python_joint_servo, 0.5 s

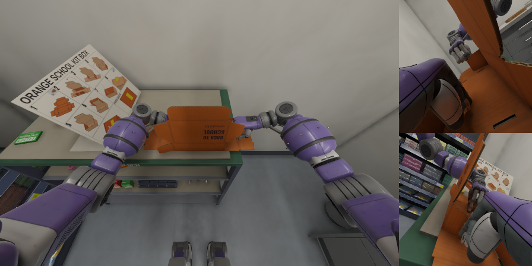R joints 46 35 -27 77 103 -80 -71, 454 -132 919, -10 44 -89, 14 89 43, 0, tips 21 44 80, 17 48 125, 6 44 74, -10 40 66. L joints 49 18 -24 67 94 -77 -82, 492 38 901, 1 -51 -86, -2 86 -51, 0, tips 22 -44 81, 17 -46 124, 6 -44 75, -10 -40 66. Torso joints 498. Base. Head 0 52. Camera 121 1 1384, 62 0 -79, 0 -100 0
right.servo_j([0.807, 0.605, -0.463, 1.339, 1.805, -1.392, -1.248])
right.gripper.move(0.000)
right.move_thumb(0.021, 0.044, 0.080)
right.move_index(0.017, 0.048, 0.125)
right.move_middle(0.006, 0.044, 0.074)
right.move_ring(-0.010, 0.040, 0.066)
left.servo_j([0.853, 0.323, -0.416, 1.172, 1.637, -1.352, -1.437])
left.gripper.move(0.000)
left.move_thumb(0.022, -0.044, 0.081)
left.move_index(0.017, -0.046, 0.124)
left.move_middle(0.006, -0.044, 0.075)
left.move_ring(-0.010, -0.040, 0.066)
torso.move(0.498)
base.move(0.000, 0.000, 0.000)
head.move(0.001, 0.907)

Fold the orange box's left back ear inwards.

right.servo_j([0.907, 0.481, -0.577, 1.276, 1.730, -1.435, -1.145])
right.move_index(0.017, 0.047, 0.124)
left.servo_j([0.854, 0.315, -0.423, 1.155, 1.625, -1.344, -1.448])
left.move_index(0.016, -0.050, 0.125)
head.move(0.003, 0.905)
